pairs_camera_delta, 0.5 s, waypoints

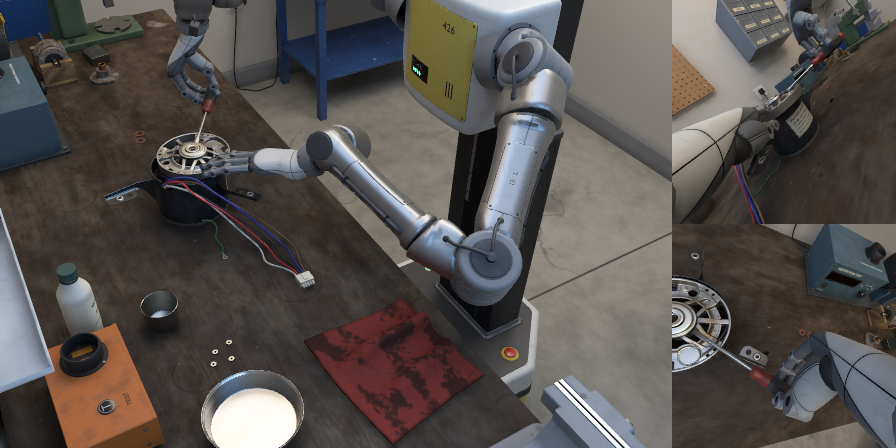R -275 -275 1533, 49 67 56, -87 32 37, 17, tips 15 31 134, 23 64 135, 6 64 135, -12 63 131. L -155 -58 1412, -38 66 65, 91 40 11, 40, tips 30 -105 101, 28 -154 105, 4 -166 109, -18 -157 105. Camera 1810, 0 -76 -65

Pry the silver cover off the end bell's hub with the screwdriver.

R: position x=-1 y=+13 z=+11 rotation rx=-6.4 ry=+0.0 rz=+0.4 grip=-15 thumb thumb_x=-4 thumb_y=+42 thumb_z=-20 index index_x=-2 index_y=-22 index_z=-10 middle middle_x=+0 middle_y=-11 middle_z=-5 ring ring_x=+1 ring_y=-7 ring_z=-3 | L: position x=+3 y=+18 z=+17 rotation rx=-1.4 ry=+5.8 rz=-4.6 grip=-15 thumb thumb_x=+0 thumb_y=+0 thumb_z=+0 index index_x=+4 index_y=+12 index_z=+12 middle middle_x=+5 middle_y=+25 middle_z=+21 ring ring_x=+1 ring_y=+13 ring_z=+13
